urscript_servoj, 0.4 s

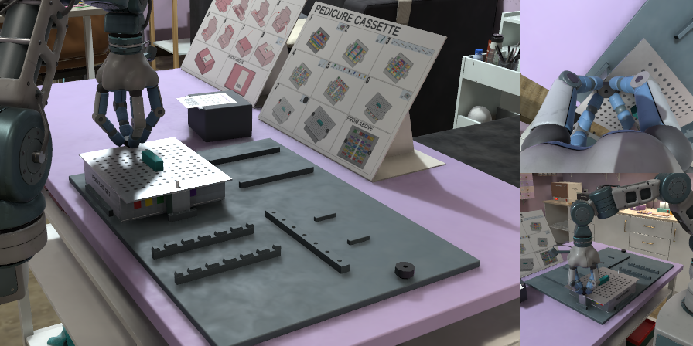R joints 69 -117 35 77 -1 68 143, 422 187 84, -1 0 -100, -6 -100 0, 22, tips 0 -21 157, 20 0 157, 0 20 157, -20 0 157. Torso joints 553. Base. Camera -19 -1006 544, 48 79 -39, 86 -51 2
servoj([1.2035, -2.0464, 0.6078, 1.3472, -0.0111, 1.1946, 2.4873])
rq_move(220)
set_thumb([0.000, -0.021, 0.157])
set_index([0.020, 0.000, 0.157])
set_middle([0.000, 0.020, 0.157])
set_ring([-0.020, 0.000, 0.157])
set_torso([0.553])
set_base([0.000, 0.000, 0.0000])

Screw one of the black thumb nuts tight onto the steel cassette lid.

servoj([1.2363, -2.0794, 0.6194, 1.3234, 0.0020, 1.2014, 2.8568])
rq_move(208)
set_thumb([0.000, -0.025, 0.157])
set_index([0.025, 0.000, 0.158])
set_middle([0.000, 0.025, 0.157])
set_ring([-0.025, 0.000, 0.157])
set_torso([0.552])
set_base([0.000, 0.000, 0.0002])
